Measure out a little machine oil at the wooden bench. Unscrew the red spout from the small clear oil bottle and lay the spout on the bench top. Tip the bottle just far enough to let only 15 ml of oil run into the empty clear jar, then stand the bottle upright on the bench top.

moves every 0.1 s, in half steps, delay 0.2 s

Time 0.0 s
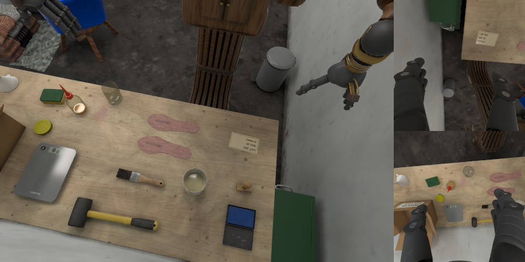C565 R400624390500600500598500481126t500425645i523574647m500574647r477574647e407558475 L611647351500600500402500519126t500576645i523426647m500426647r477426647e649544414

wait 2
R501502499499500499500
R503504494497498497500
R505508490494496497500
R505510487493496495500
R508514485490496492500
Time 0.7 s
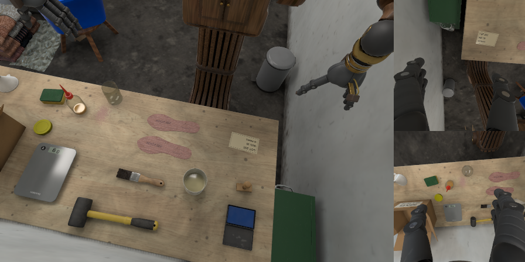C565 R400624389501600499598499482126t500425645i523574647m500574647r477574647e407558475 L611647351500600500402500519126t500576645i523426647m500426647r477426647e648544414

R511516479488494489500
R514518477486492488500
R514520474485492489500
R516522470481492488500
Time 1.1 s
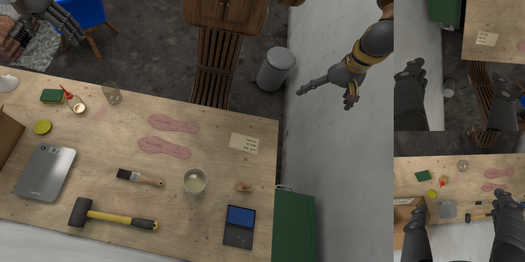C565 R403628385508599491599491486126t500425645i523574647m500574647r477574647e405561476 L611647351500600500402500519126t500576645i523426647m500426647r477426647e648544414

R519522464479492486500
R519522461478492485500
R520522460474492483500
R522520459471494483500
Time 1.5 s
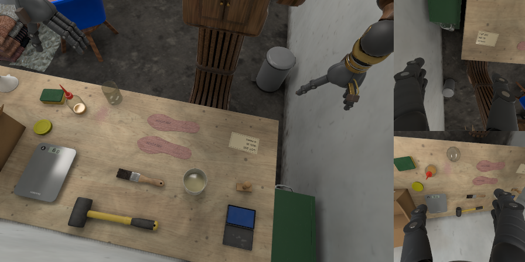C565 R406633378518596478598481494126t500425645i523574647m500574647r477574647e402566476 L611647351500600500402500519126t500576645i523426647m500426647r477426647e649544414

R522516456470494484500
R522514453468496483500
R522514453467496481500
R521512451465498483500
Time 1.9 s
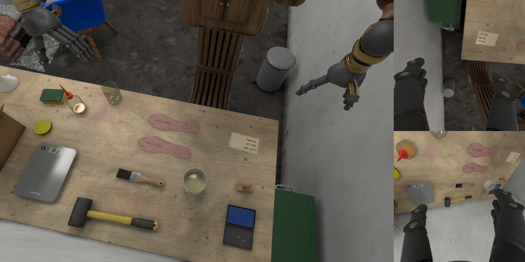C565 R411637368531586460595468505126t500425645i523574647m500574647r477574647e397575476 L611647351500600500402500519126t500576645i523426647m500426647r477426647e649544414

R517508450463502483500
R511504450461506484500
R505502452461508484500
R502500455460510485500
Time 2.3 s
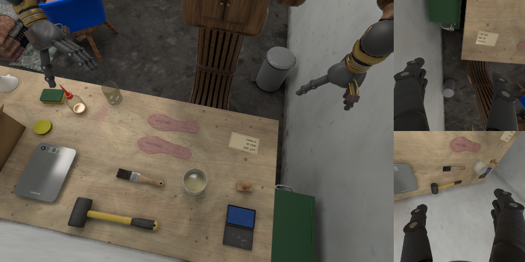C565 R416639356541568439590459515126t500425645i523574647m500574647r477574647e394587477 L611647351500600500402500519126t500576645i523426647m500426647r477426647e649544414

R496498457460514485500
R488498460461518484500e494576508
R479502462464524487500e498566510
R472504469465528488500e501570507
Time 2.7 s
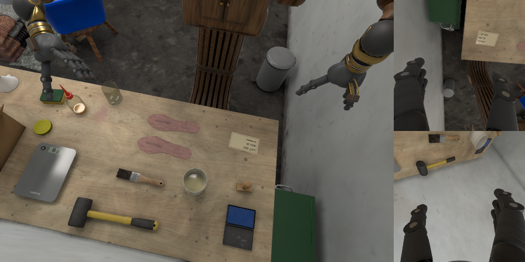C565 R415638346541542419587454520126t500425645i523574647m500574647r477574647e391603479 L611647351500600500402500519126t500576645i523426647m500426647r477426647e649544414

R466502474467530487500e507578510 L501498501
R461502481473534482500e508570509
R464498487480532478500e511554506
R469494493487526477500e506534503
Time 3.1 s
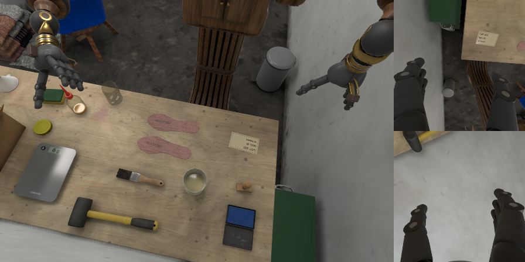C565 R408638339525516404585450514126t500425645i523574647m500574647r477574647e391618480 L611647351500600500402500519126t500576645i523426647m500426647r477426647e649544414

R472496496494524476500e503526500
R473504497498522477500
R467516500503526473500
R469526501506526473500
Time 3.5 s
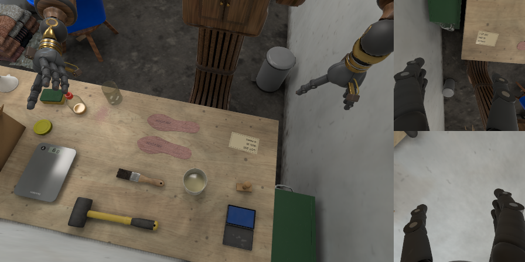C565 R401637338508505400578437503126t500425645i523574647m500574647r477574647e393626481 L611646351500600500402500519126t500576645i523426647m500426647r477426647e649544414

R474532504510522475500
R481540506514518477500
R487548509517516477500
R494552511520514477500
